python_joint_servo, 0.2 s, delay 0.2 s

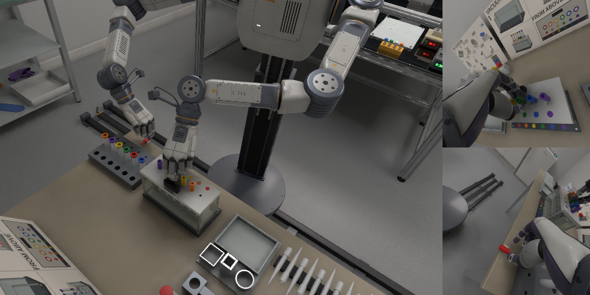R joints 24 68 -50 96 105 -52 -73, 426 -328 845, 0 0 -100, 21 98 0, 13, tips 15 27 125, 15 67 126, 6 43 74, -10 41 66, -22 39 59. L joints 71 -3 -87 70 32 -83 83, 611 -108 956, 3 4 -100, -99 -12 -3, 17, tips 15 -31 125, 23 -63 125, 6 -62 125, -10 -40 65, -21 -39 59. Torso joints 781. Camera 1085 157 1593, -68 -20 -71, -37 92 9
right.servo_j([0.422, 1.194, -0.874, 1.672, 1.826, -0.915, -1.281])
right.gripper.move(0.013)
right.move_thumb(0.015, 0.027, 0.125)
right.move_index(0.015, 0.067, 0.126)
right.move_middle(0.006, 0.043, 0.074)
right.move_ring(-0.010, 0.041, 0.066)
right.move_little(-0.022, 0.039, 0.059)
left.servo_j([1.235, -0.053, -1.523, 1.226, 0.554, -1.451, 1.454])
left.gripper.move(0.017)
left.move_thumb(0.015, -0.031, 0.125)
left.move_index(0.023, -0.063, 0.125)
left.move_middle(0.006, -0.062, 0.125)
left.move_ring(-0.010, -0.040, 0.065)
left.move_little(-0.021, -0.039, 0.059)
torso.move(0.781)

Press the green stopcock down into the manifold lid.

right.servo_j([0.422, 1.193, -0.873, 1.671, 1.826, -0.915, -1.282])
right.move_index(0.015, 0.066, 0.126)
right.move_middle(0.006, 0.044, 0.073)
right.move_little(-0.021, 0.039, 0.059)
left.servo_j([1.256, -0.063, -1.498, 1.178, 0.570, -1.435, 1.408])
left.move_middle(0.006, -0.063, 0.126)
left.move_ring(-0.010, -0.041, 0.065)
left.move_little(-0.021, -0.039, 0.060)
